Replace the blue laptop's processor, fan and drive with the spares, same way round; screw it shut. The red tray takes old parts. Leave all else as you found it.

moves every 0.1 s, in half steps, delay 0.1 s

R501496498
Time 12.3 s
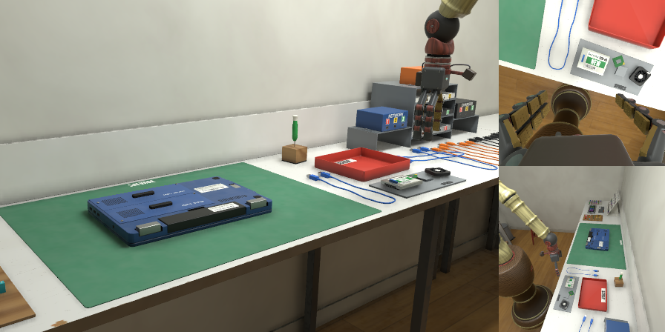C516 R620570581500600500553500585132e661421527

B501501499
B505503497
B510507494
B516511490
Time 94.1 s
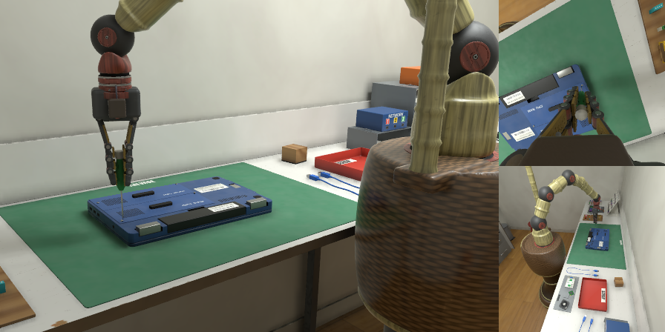C516 R435578503500600500404500472013e521448502

R502494500500620500500
R502496500500620500500
R502496500502622500500
R502496501502622500500
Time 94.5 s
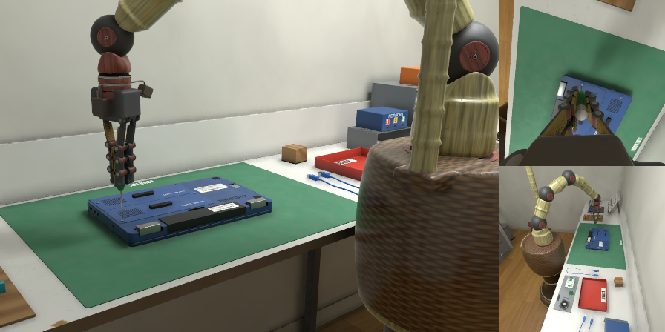C516 R435578503500600500422500563013e521448502

R502496501500620502500
R502496501500620502500
R502496501500622500500
R502496500500622500500
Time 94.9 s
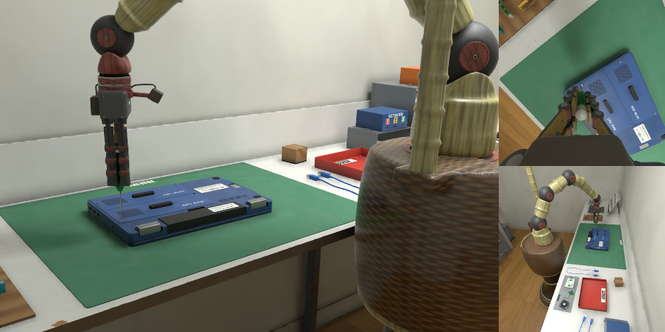C516 R435578504500600500487500599013e521448502

R504498501500620500500
R504496501500620500500
R504496501500620500500
R504496499502620500500
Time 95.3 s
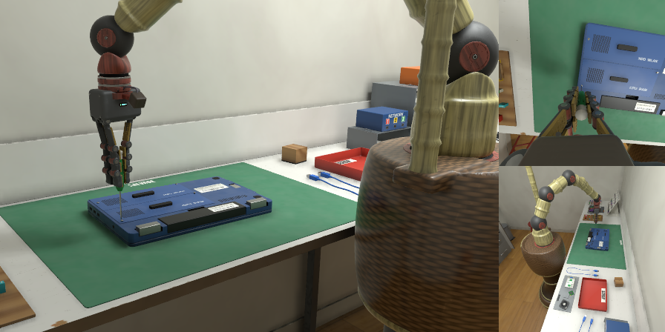C516 R435579504500600500575500566013e521448503

R504496499502622500500
R504496499500614502500
R506502501500572502500
R506506501500528500500
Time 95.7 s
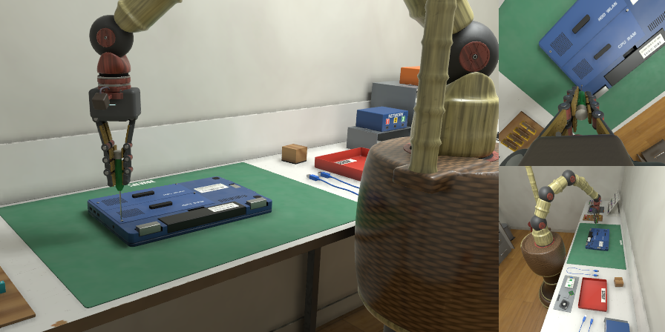C516 R435578504500600500599500487013e521448502

R506506501
hold
hold
R504506499500452500500
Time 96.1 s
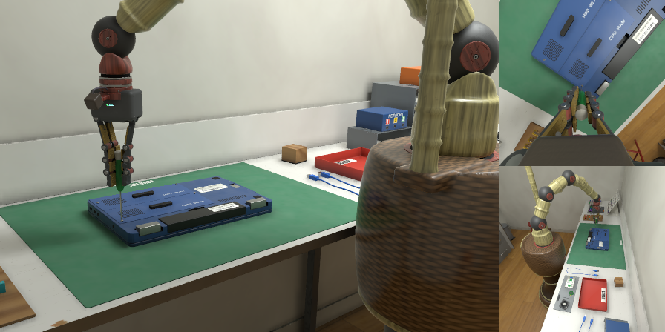C516 R435579504500600500597500474013e521448503

R504506499500402500500
R504506499500378500500
R504506499500378500500
R504506499500378500500
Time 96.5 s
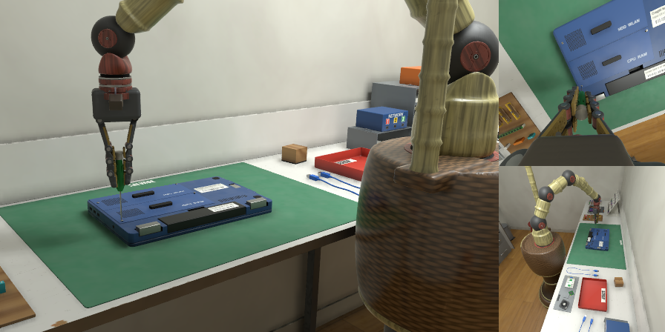C516 R435579504500600500593500538013e521449502

R503506497500376500500
R503506497500376500500
R505506497498376499500
R505506497498376499500
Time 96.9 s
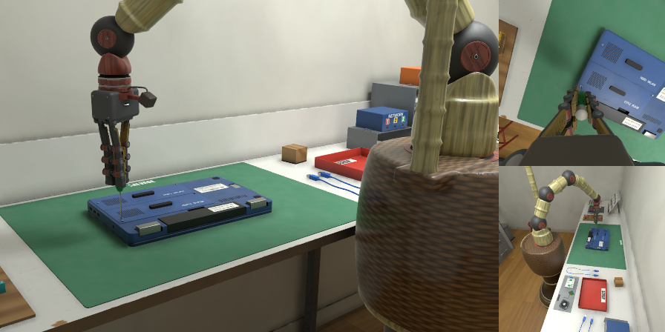C516 R434579504500600501531499595013e521449502

R507506496498376499500
R507506496498378500500
R507506496498378499500
R507506496500376498500
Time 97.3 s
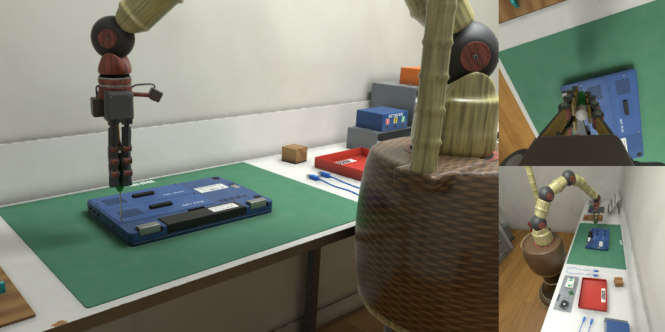C516 R434579504499600500448499585013e521448502

R508506498500376498500
R510506498500376498500
R510506500500376498500
R510506500500376498500
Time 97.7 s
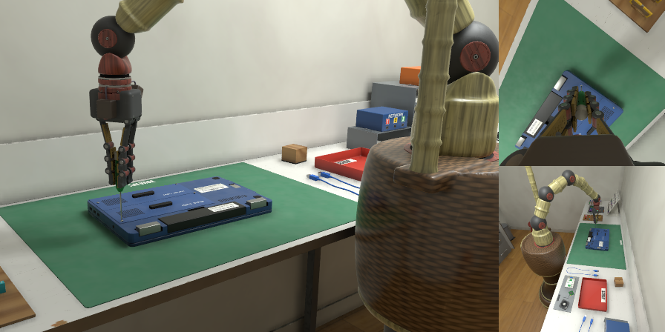C516 R434579503499600500401499515013e521448502

R508506500500376498500
R508506500500376498500
R509506502501378498500
R509506502501378498500
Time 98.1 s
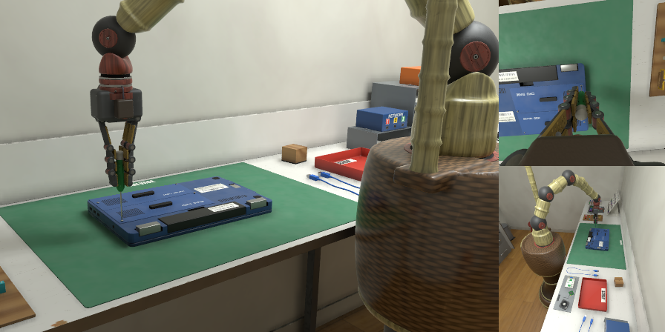C516 R435579503499600499425499434013e521448502

R509504502502384500500
R507498503502424500500
R505492503502476500500
R502492500500540498500
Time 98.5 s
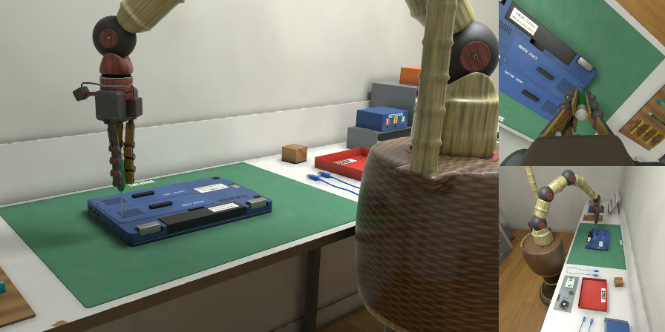C516 R435579504500600500479500402013e521448502

R501492498500590500500
R503494497500614500500
R504494499502620500500
R502496500502622500500
